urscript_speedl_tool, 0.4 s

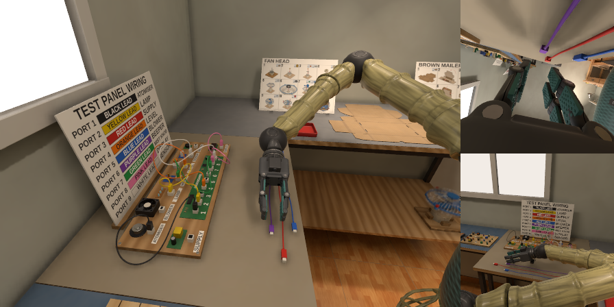R 110 415 423, -10 35 -93, 99 -2 -12, 34. Camera 462, 0 51 86, 100 0 0

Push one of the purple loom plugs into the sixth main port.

speedl(in_tool([0.004, 0.000, 0.004, 0.00, 0.00, 0.00]), a=5)
rq_move(177)
